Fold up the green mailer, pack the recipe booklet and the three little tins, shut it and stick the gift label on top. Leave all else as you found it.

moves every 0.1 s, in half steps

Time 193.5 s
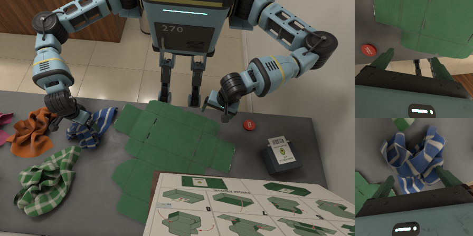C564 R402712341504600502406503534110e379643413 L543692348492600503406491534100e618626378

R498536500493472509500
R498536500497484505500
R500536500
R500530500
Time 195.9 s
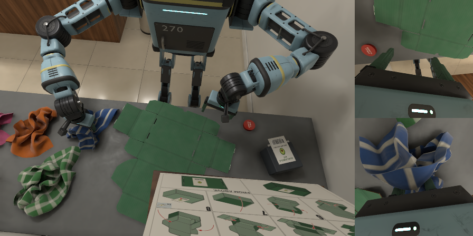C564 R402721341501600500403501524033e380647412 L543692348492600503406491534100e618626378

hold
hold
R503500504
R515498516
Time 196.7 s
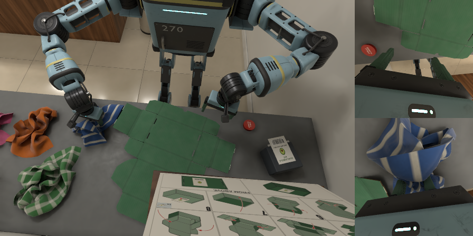C564 R411720350500600500403500524045e377646416 L543692348492600503406491534100e618626378

R507500507500500500540
R500500500502500500533
hold
R500500500500500500500
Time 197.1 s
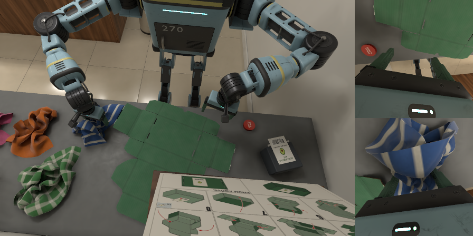C564 R411720350500600501403500524085e377646416 L543692348492600503406491534100e618626378

R500494500
R500458500
R500418498
R499400496e491458508
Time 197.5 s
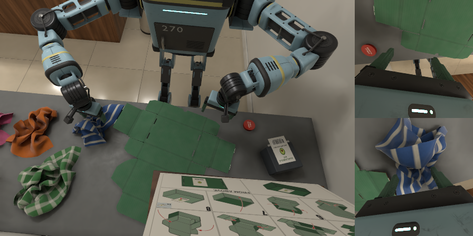C564 R411708350500600500403500524085e376643417 L543692348492600503406491534100e618626378

R502406498
R500440500
hold
hold
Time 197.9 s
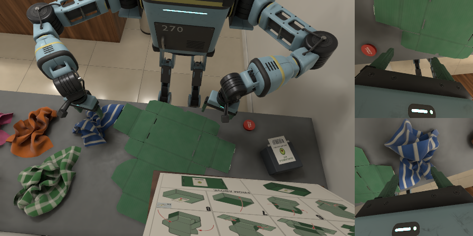C564 R411698350500600500403500524085e375638418 L543692348492600503406491534100e618626378

hold
R539482502500502498515
R576466506500504498500
R593468513498504498500 L502500500
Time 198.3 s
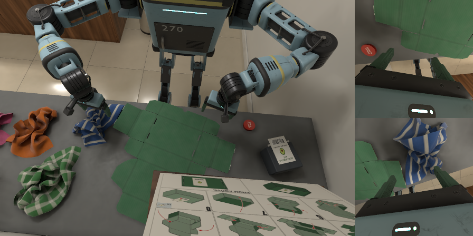C564 R421694351501600500403501526100e377638415 L543692348492600503406491534100e618626378

R593480523499504496500
R590490532499504496500
R591496538499504496500e516496475
R592500540499504496500
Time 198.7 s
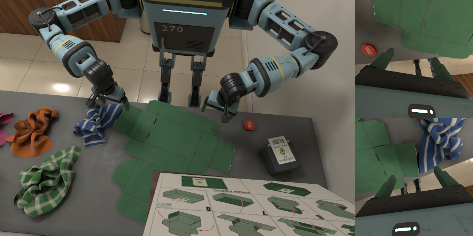C564 R441692358504600499404504529100e380637410 L543692348492600503406491534100e618626378

R591500538499504496500
R591500538499504496500
R592500540499504496500
R590500540499504496500
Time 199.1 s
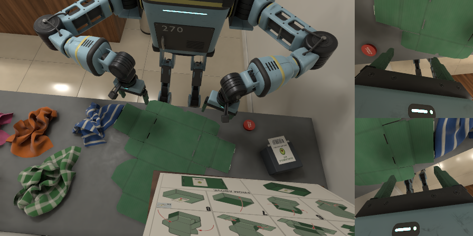C564 R460692366506600498405506532100e387638402 L544692348492600503406491534100e618626378

R589500538499504496500e545500456
R581500533499504496500
R565498526497504496500
R537500516
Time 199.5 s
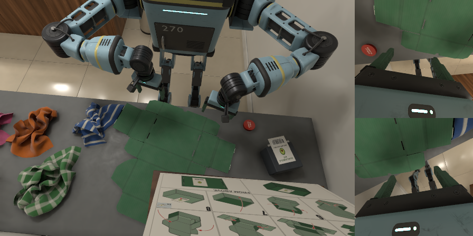C564 R476692373508600497407509534100e396639394 L544692348492600503406491534100e618626378

hold
hold
hold
R500544500 L502544500
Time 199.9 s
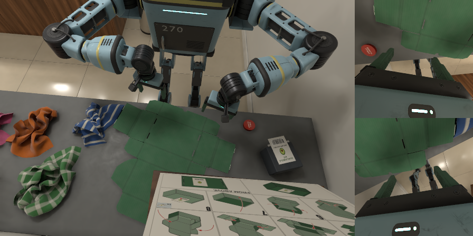C564 R476693373508600496407509534100e397639393 L543692348492600503406491534100e618626378

R500590502 L504588499
R501610504502500500500 L504610501e490548491
R500602502 L502602500498502500500e489542494
R500588502 L502588502e489540496
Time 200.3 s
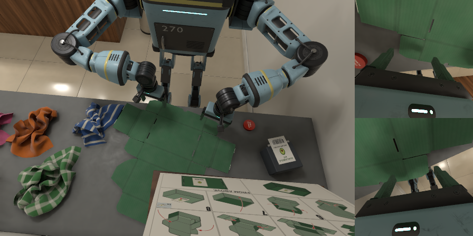C564 R477715374508600498407509535100e398650394 L544715348492600503407491535100e617635376

R500568502 L502570500e491534497
R500548502 L502550500
R500532500 L500532500
R500516500 L500514500
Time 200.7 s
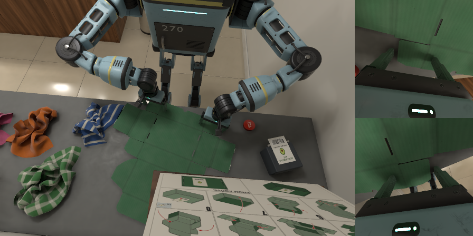C564 R477723374508600497407508535100e399655395 L545724348492600502407492535100e615641376

hold
hold
hold
hold
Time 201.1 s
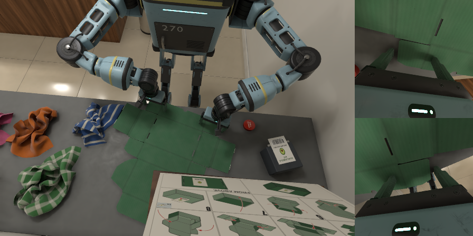C564 R477723374506600497406507535100e400655394 L545724348493600502406493535099e614641376

R515506495 L485504507
R529502489 L471500511
R531500489 L471500511
R517498493 L487498504
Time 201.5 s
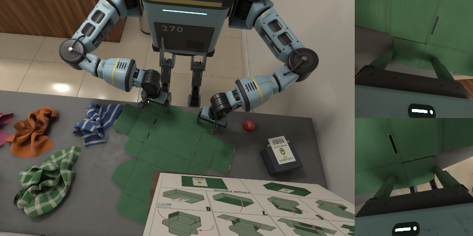C564 R479723373505600498407505535103e403656392 L542724349494600502406494534102e612641375

R515488493 L488488504
R515478493 L487478506
R517466493 L481466507
R521460492 L477462510
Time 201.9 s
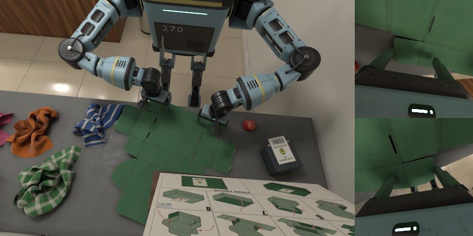C564 R480719372506600498407506535103e403654392 L542719349495600502406494534103e613640375

R529454489499500494507 L469458511503500506507
R537454488499500494490 L464460516503502506490e487478492
R538458486 L464466516503502508500
R536466486497498494500 L468478513504502512500
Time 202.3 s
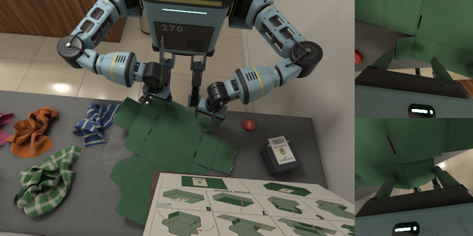C564 R483710371507600497407508535101e405650390 L537709351496600500406496534095e610634373

R534492486488500490460 L470504513502502524461
R536508486475502484460 L472522513496500537460
R548510482470504479460 L464530516495500543462
R543502481473504482460e500514502 L467514510493496542473
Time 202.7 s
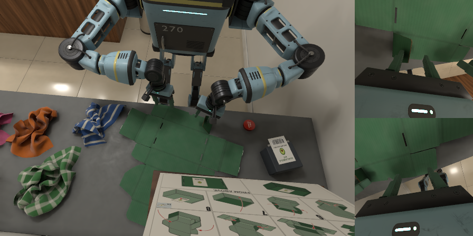C564 R491711368519596481409524534062e404653390 L531711353475597497408478534043e615638376

R536498484473504482469e501512504 L462496512492496538500
R533512491477506482500 L459512519495496531500
R533526491483504483500 L462526514498496527500
R529534489487502484500 L471534509502498522500
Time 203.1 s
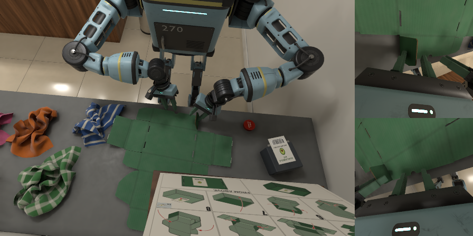C564 R498714366530589466414541532039e405658391 L523714356455589493414460532038e620644379

R519534491492502489500 L483534505502498514500
R512528496 L489530506501500508500e496516501
R504518499500500498500 L494518503
R500504500498500500500 L500504500498500500500
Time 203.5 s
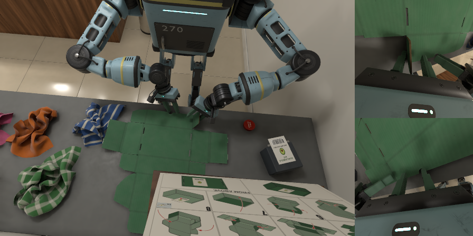C564 R500719365533587463416545531039e406663393 L521719357451587493416455531038e620648380

R488476504496504515500 L512476496488496490500
R475452510495506529500 L525454492477492482500
R460454515494506536500 L542456483470492477500
R448474519494506537500 L552474481470494477500
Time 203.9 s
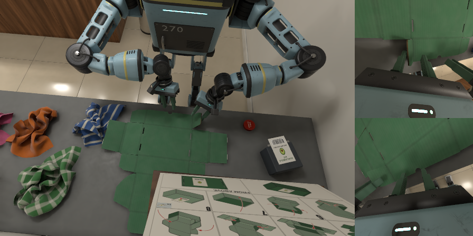C564 R494711367513590459410528533039e409657389 L528711354463590476410472534038e621643380

R456490515492506538500 L544490483470496477500
R469504509492504538486 L530504487472496476486
R468530501494502537500 L523530480474496478500e480512487
R463550496495502533500 L522548472476498480500e476520488
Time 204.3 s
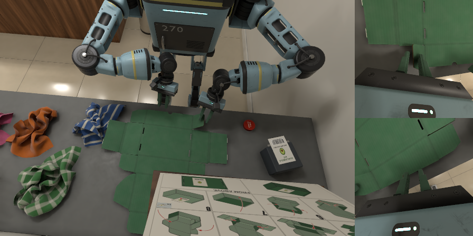C564 R486714369488588454406505535025e416655385 L535715350479588457406495535024e621644380

R475538496497500521500 L515538479486500486500
hold
R500502500
R500500500502500500476 L500502500500500500476
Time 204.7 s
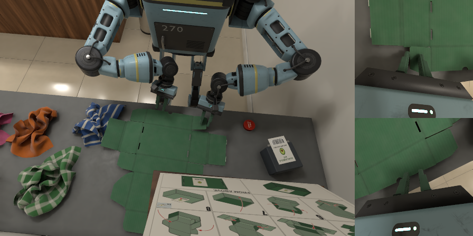C564 R484717368482587453406500535025e418656384 L536718348483586453406500535024e619646379

hold
hold
hold
hold
hold
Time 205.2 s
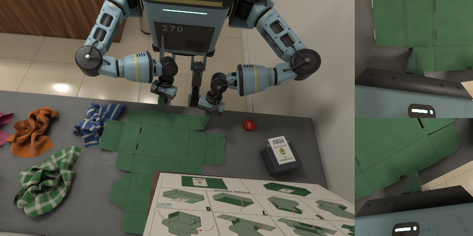C564 R484717368482587454406499535000e418656384 L536718348483586453406500535000e619646379

R474496488509494494540 L471488507509494507500
R446492479521490490540 L441478512519488515500
R431490475526486488540 L419484513521488519500
R433492475528486487540 L412500517521488519500e442514471
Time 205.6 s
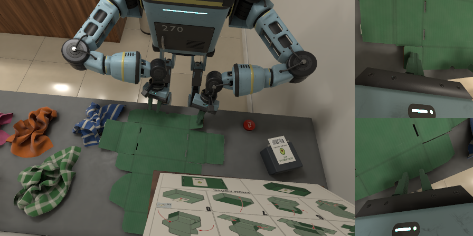C564 R474716365490593464404501528036e405651390 L525715350478589461405488528000e613647376

R435490474527486489540 L410508517523486518500e437518472
R437490476527486489540 L417510514521486519500e444524481
R436500480527486489535 L437520512521486519500
R440518490527486489500 L463534510521488517500
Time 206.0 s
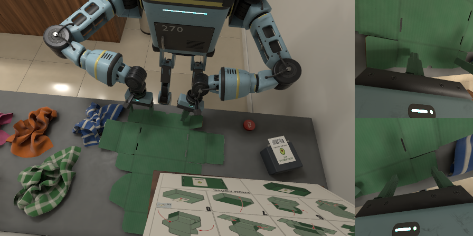C564 R461715360501598483402504519094e391645399 L508718354469591473405472515000e601652371

R461532498526486488500 L485538505512494512500
R486538502525488490500 L496534501
R499536504515492495500 L502522500
R500528502
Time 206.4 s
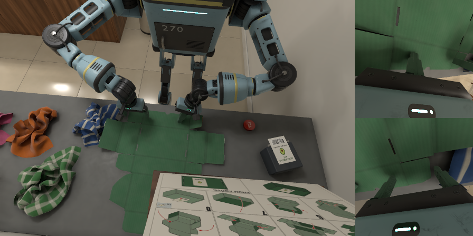C564 R456722360509600499401509511100e389648401 L506723354464590477407465510000e601656373

R500516500
hold
L502512500502500498500
hold
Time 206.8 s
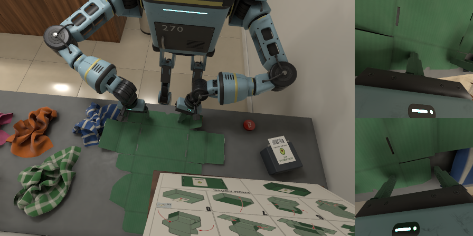C564 R456723360507600500401507511100e390648401 L506723354464590477407465510000e601656373

hold
R508506497 L502516500
R518504497499498496500 L502518500
R524504496 L502520500
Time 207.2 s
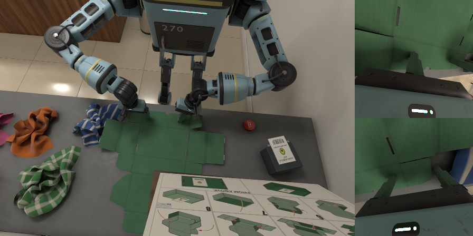C564 R456723360507600499401507511101e391648400 L506723354464590477407466510000e601657373

R526502496
R520502497
R516500497
R516492497
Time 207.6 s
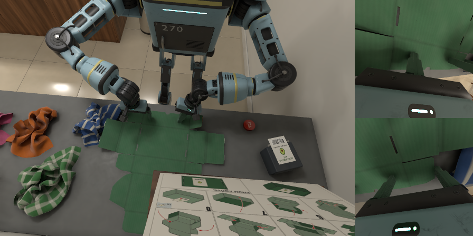C564 R458723360506600500401506511103e392649399 L506723354464591477407466510000e601657373

R518480497
R521468494
R525460494e505478491
R532458495
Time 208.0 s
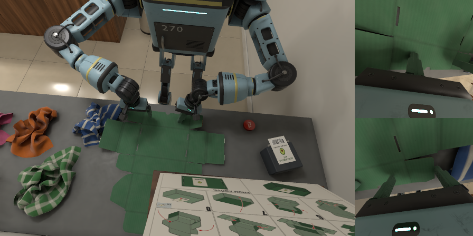C564 R459718359506600500401506511103e392646398 L506723354464591477407466510000e601656373

R537458494499500494475
R537464494
R534474494497498492460
R536498496489498482469
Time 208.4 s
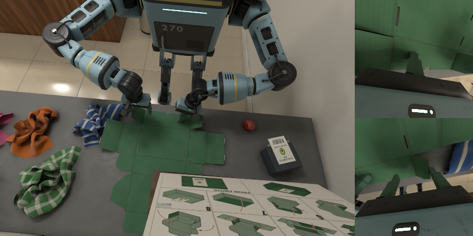C564 R463708359505600499401505511072e394641396 L506723354465591477406466510000e601656373

R534522494481500471472
R537532494476502465500
R541540493476502465494 L500520500
R543550493481504469500
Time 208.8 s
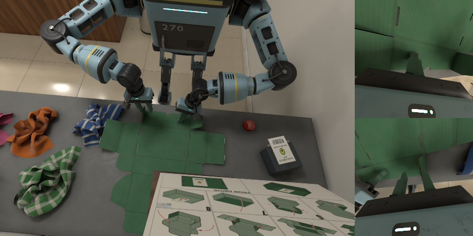C564 R471704358523596484404525510035e389643400 L506723354464590477407465510000e601657373

R536558494483506472500
R537544492486504474500
R532528497488502478500
R522530498493502485500
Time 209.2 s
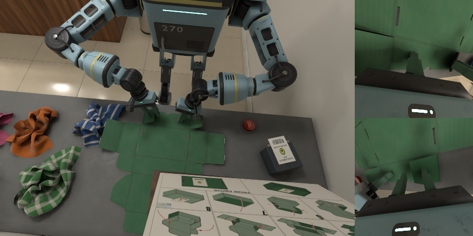C564 R478715358538589474410542509039e388653403 L506723354464590477407466510000e601657373

R512530498497502492500
R506518497
R500504498498500500500
R488480498494502513500
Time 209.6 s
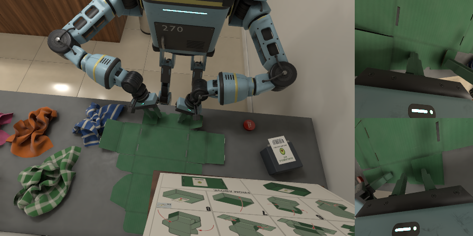C564 R480718357541587472411545509038e389656404 L506723354464591477407466510000e601657373

R473458498488506526500e502464486
R458456501485506533500
R446474503484506535500
R452492504484506535500
